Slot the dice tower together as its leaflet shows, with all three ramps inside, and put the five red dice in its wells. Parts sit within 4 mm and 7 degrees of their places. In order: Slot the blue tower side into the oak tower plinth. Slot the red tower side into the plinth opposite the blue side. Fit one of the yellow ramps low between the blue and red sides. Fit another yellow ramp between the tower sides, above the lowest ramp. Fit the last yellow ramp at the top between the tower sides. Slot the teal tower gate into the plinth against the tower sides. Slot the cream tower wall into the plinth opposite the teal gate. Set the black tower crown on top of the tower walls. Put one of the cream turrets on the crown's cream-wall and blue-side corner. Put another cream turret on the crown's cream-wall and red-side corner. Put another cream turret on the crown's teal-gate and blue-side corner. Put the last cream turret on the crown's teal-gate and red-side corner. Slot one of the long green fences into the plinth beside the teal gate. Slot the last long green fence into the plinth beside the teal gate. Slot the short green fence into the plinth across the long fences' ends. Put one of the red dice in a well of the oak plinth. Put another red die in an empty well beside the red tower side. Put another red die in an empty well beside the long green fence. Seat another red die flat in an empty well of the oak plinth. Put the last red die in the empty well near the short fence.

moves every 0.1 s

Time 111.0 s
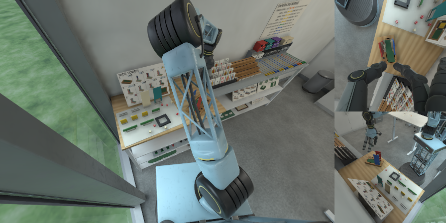C553 R560650437500600500436501577016t500479676i530625657m500518678r470625657e505539344

R501499499500501500500
hold
hold
hold
hold
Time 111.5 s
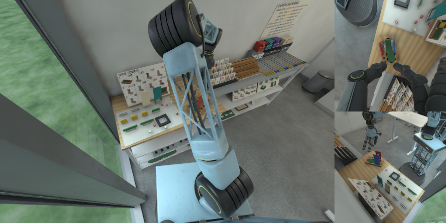C553 R560650437500600500437500577016t500479676i530625657m500518678r470625657e505539344

hold
R500498500e500497500
R500493500e500492500
R500486500e500486500
R500480500e500481500
R500474500e500477499
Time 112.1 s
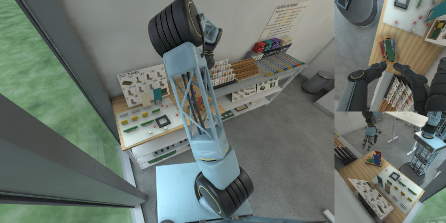C553 R560649437500600500437500577016t500479676i530625657m500518678r470625657e506539344

R501472500e500476498
R500475500e500477499
R500478500e500478500
R500479500e500478500
R501478500e500478500
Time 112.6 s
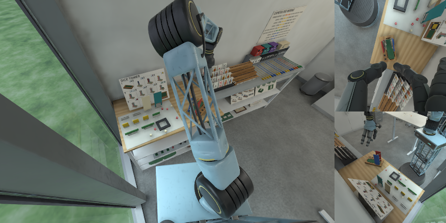C553 R560648437500600500437500577016t500479676i530625657m500518678r470625657e506538343

R501477500e500478500
R500477500e500478500
R500478500e500478500
R500479500e499478500
R500478500e500477500
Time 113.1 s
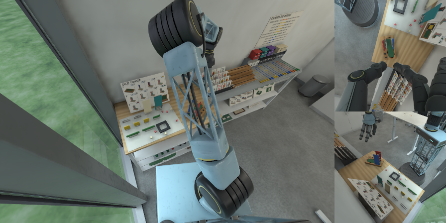C553 R560648437500600500437500577016t500479676i530625657m500518678r470625657e506538343

R500478500e500477500
R500477500e500477500
R500480500e499478501
R500485500e499481502
R500493500
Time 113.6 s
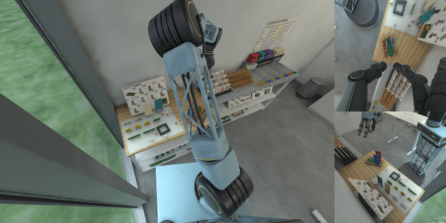C553 R560649437500600500437500577016t500479676i530625657m500518678r470625657e506539344

hold
hold
hold
hold
hold
R494504498499501502500t500498500m500502500
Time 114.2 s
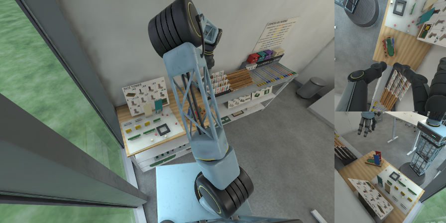C553 R560650437500600500437500577016t500479676i530625657m500518678r470625657e505539344

R487509495498502504500t500495500m500506500
R477517491496502506500t500494500m500506500
R468523487495502507500
R459530483495503508500
R454534480495503508500
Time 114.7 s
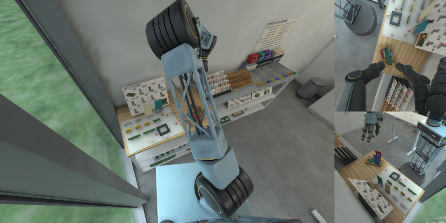C553 R547659432490599494440499580028t500473676i530625657m500524678r470625657e503541345

R452537478495503508500e490504500
R451537478495503508500
R451537478496503509500
R451537477496503509500
R451537477496503508500
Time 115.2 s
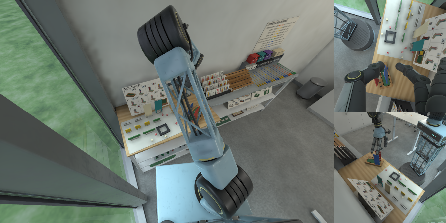C553 R522678420476596487444498583028t500473676i530625657m500525678r470625657e497544345

R450537477496503508500
R450537478496503508500
R451538478496503508500
R451538479496503509500
R450538480496503509500
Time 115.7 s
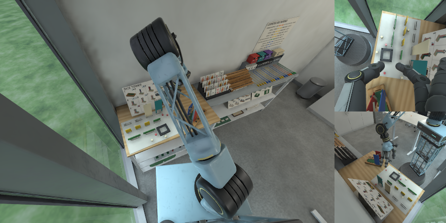C553 R496697409463591481449497586028t500473676i530625657m500525678r470625657e490552348

R450538481497503509500
R450538482497503508500
R450538483497503509500
R449538485497503509500
R448538487497503509500
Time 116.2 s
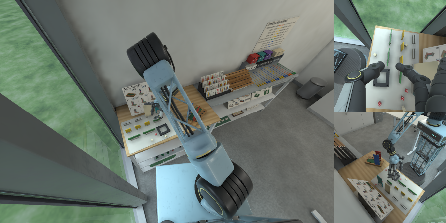C553 R470717400450584477453496588028t500473676i530625657m500525678r470625657e484564353

R447538489497503509500
R447539491497504509500
R447539494497504510500
R447538496497504510500
R447538498497504510500
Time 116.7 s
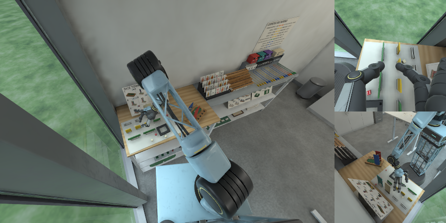C553 R443736395437573475459495591029t500473676i530625657m500525678r470625657e478582361

R449536501498504510500
R452534503498504510500
R460528504498503509500
R468522504499503508500
R479514504499503507500
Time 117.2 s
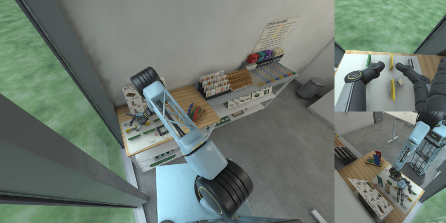C553 R420751396426562475464494593029t500473676i530625657m500525678r470625657e476603366

R488509504499503505500
R495504503500502503500
R498502501501501502500
hold
hold
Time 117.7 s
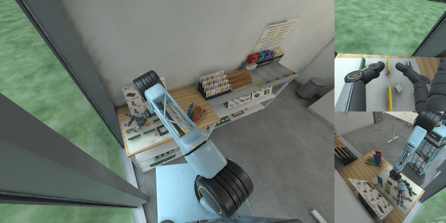C553 R417754397422558477467493594029t500473676i530625657m500525678r470625657e477607368

hold
hold
hold
R501505500499500500500t500504500m500496500
R501511500t500505500m500494500
R501517500499499500500t500505500
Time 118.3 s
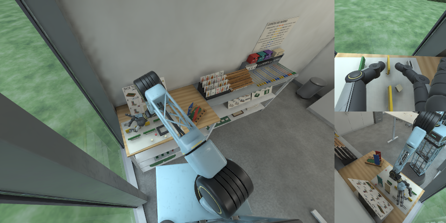C553 R417756397422558476467494594023t500475676i530625657m500522678r470625657e477609369

R501517500t500505500m500494500
R501513500t500505500m500494500
R501508500t500505500m500494500
R500504499t500505500m500494500
Rt500505500m500494500
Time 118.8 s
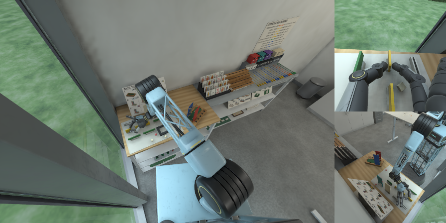C553 R417762397422558475466494594008t500482676i530625657m500513679r470625657e477615370

Rt500505500m500494500
Rt500505500m500495500
Rt500501499m500497498
Rt500503498i500498502m500493496r500498502
Ri500494505m500492496r500494505
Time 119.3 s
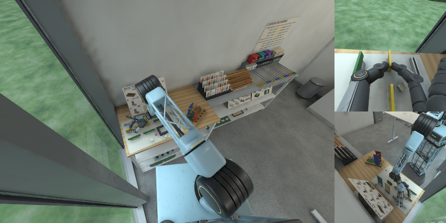C553 R417762397422558475466494594002t500485676i530624657m500510678r470624657e477615370

Rt500505498i500492507r500492507
Ri500492506r500492506
Ri500493505r500493505
R501498500
R501495500i500494504r500494504
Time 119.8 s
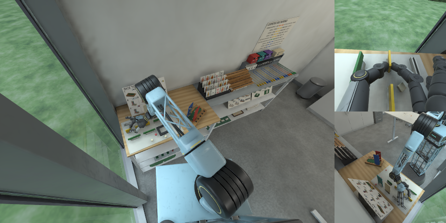C553 R417762397422558475466494594001t500485676i530613666m500509678r470613666e477615370

R500489500i500493504r500493504
R500484500
R500482500i500495503r500495503
R500484500
R500489500
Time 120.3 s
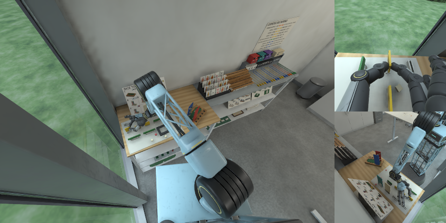C553 R417755397422558476466494594001t500485676i530605671m500509678r470605671e478608369

hold
R500498500
R500499500499500501500
hold
hold
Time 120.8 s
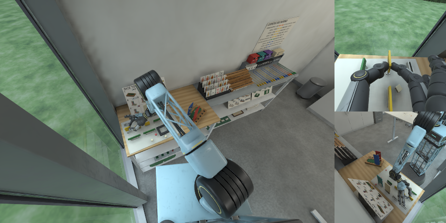C553 R417753397422557475466494594001t500485676i530605671m500509678r470605671e478607369

hold
R503496499503504500500
R506492498507509501500
R514486495511515501500
R523482493513519500500e519461501
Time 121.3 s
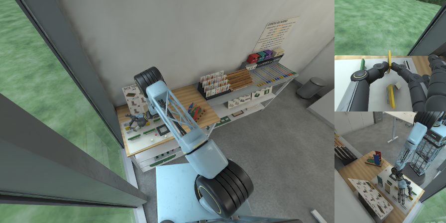C553 R419750396419558489477486596001t500485676i530605671m500509678r470605671e480601368

R529480494514521499500e528460505
R532481495513520498500e524467503
R532483496513520497500e506475494
R532485497513520496500
R535486500514521495500
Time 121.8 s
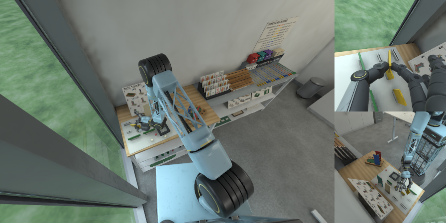C553 R435741395425559531510464593001t500485676i530605671m500509678r470605671e486585367

R539488504514522494500
R541491507514523492500e472498480
R543495509514524491500e469505480
R544498511514525490500e468511481
R546502513513526488500
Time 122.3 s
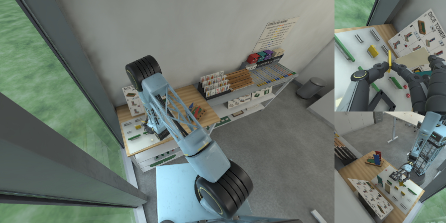C553 R457737399453556568536441573001t500485676i530605671m500509678r470605671e475584359

R546504515513526487500e476518488
R547507516512527486500e495521505
R549510517511528484500e516525523
R553512519509529482500e523528528
R556515518508529481500e509532518
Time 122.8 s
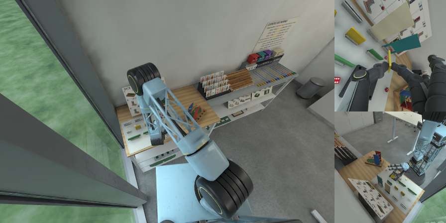C553 R483741407503547588543420541001t500485676i530605671m500509678r470605671e475594363

R556515517506530480500e498533509
R557514516504531480500e497534507
R561513515502532479500e506535512
R564513513499532478500
R562511510497532478500
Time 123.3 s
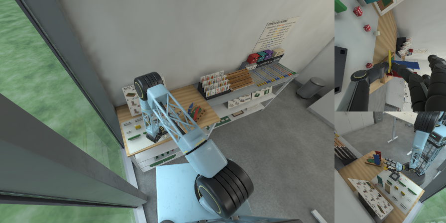C553 R515747414561530573526405518001t500485676i530605671m500509678r470605671e478610370

R558508508495531480500
R551505506494528482500
R541503506494524485500
R528503505495519489500
R515502504496513493500
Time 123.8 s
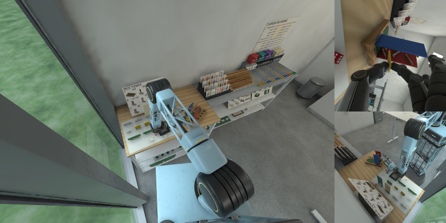C553 R539749415592514536506402521001t500485676i530605671m500509678r470605671e489625378

R507501503497507496500
R503500502499503498500
hold
hold
hold
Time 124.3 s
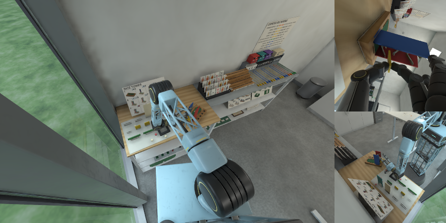C553 R541749416595511529504403523001t500485676i530605671m500509678r470605671e491628379

hold
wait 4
R501500500500500499500
R503501500
R504501501499500498500
R504501502
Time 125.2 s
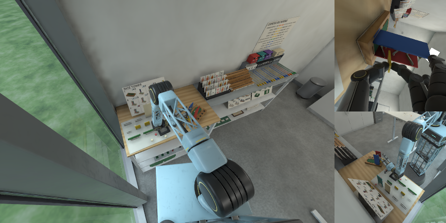C553 R542749416595509529502403524001t500485676i530605671m500509678r470605671e491629379

R503501502
R503502503
R503502504
R504502505
R504502505
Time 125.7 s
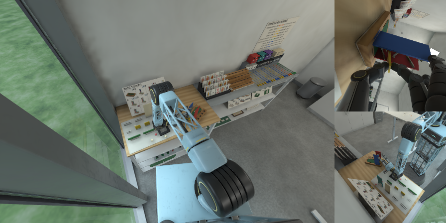C553 R544750418595509529502403524001t500485676i530605671m500509678r470605671e492631379

R504502504
R503502504
R503501505
R504501505
R504502505
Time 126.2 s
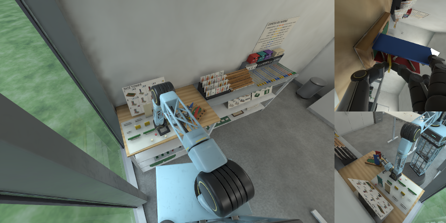C553 R546751420595509529502403524001t500485676i530605671m500509678r470605671e494632380

R504502504
R503502504
R504501505
R504502505
R504502505
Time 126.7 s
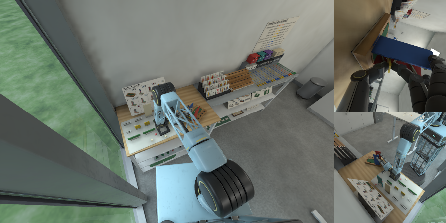C553 R548752423595509529502403524001t500485676i530605671m500509678r470605671e495633380

R503502503
Rm500494498
hold
hold
Rt500502499m500497499
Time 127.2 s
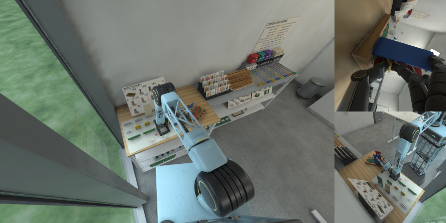C553 R548753423595509529502403524001t500485676i530605671m500509678r470605671e496634381

Rt500499500m500499500
Rm500501500
Rt500499500
Rt500499500m500501500
Rt500499500m500501500
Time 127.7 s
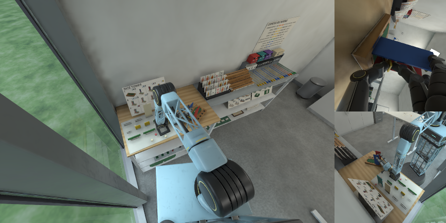C553 R548753423595509529502403524004t500483676i530605671m500511679r470605671e496634381

Rt500496500m500503500
hold
Rt500498500i500504498m500503500r500504498
Ri500510493m500503500r500510493
R497498496t500501500i500514490m500502499r500514490
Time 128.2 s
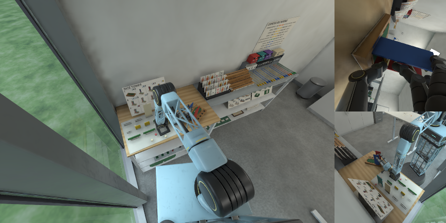C553 R548753423595509529502403524011t500480676i530611668m500515679r470611668e496634381

R492496490i500513490r500513490
R488494485i500510492r500510492
R488494484t500501500i500506495r500506495
R491495488i500504497r500504497
hold
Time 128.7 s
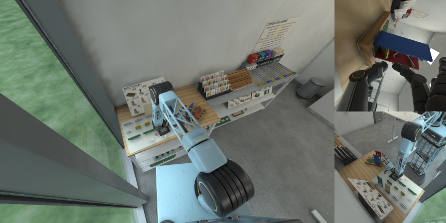C553 R543750417595509530502403524011t500482676i530624657m500516678r470624657e492631379

hold
hold
R500500500
R499500500501499501500t500498500m500502500
R496498498502496503500t500495500m500506500
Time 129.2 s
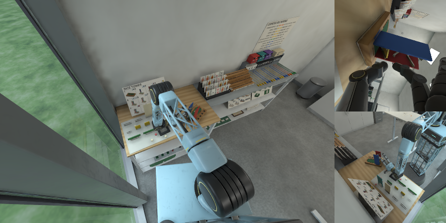C553 R543750417595510530502403523012t500481676i530624657m500516678r470624657e492630379

R492496496502491506500t500491500m500509500
R483490494504485510500
R472485494505479514500
R459480492504474519500
R449476490502471521500
